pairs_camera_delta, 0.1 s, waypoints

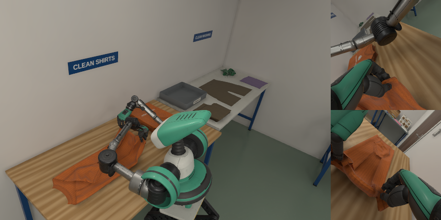R -298 126 1716, -13 85 50, -62 32 -71, 0, tips 16 37 124, 23 52 126, 3 52 126, -12 47 122, -28 49 109. L -153 204 1616, -11 85 52, -62 35 -71, 1, tips 15 -36 125, 23 -52 126, 3 -53 126, -13 -48 121, -28 -49 109. Base. Camera 1964, 11 -85 -51

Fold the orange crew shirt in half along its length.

R: position x=-7 y=-9 z=-18 rotation rx=-0.2 ry=+0.0 rz=+0.0 thumb thumb_x=+3 thumb_y=+31 thumb_z=-15 index index_x=-3 index_y=-18 index_z=-8 middle middle_x=+1 middle_y=-10 middle_z=-5 ring ring_x=+0 ring_y=+1 ring_z=+0 little little_x=+0 little_y=+1 little_z=+0 | L: position x=-7 y=-9 z=-18 rotation rx=-0.2 ry=+0.1 rz=+0.0 grip=-1 thumb thumb_x=+4 thumb_y=-32 thumb_z=-15 index index_x=-4 index_y=+18 index_z=-8 middle middle_x=+1 middle_y=+10 middle_z=-5 ring ring_x=+0 ring_y=+0 ring_z=+0 little little_x=+0 little_y=+0 little_z=+0 | base forward=+0 left=+0 turn_left=+0.0
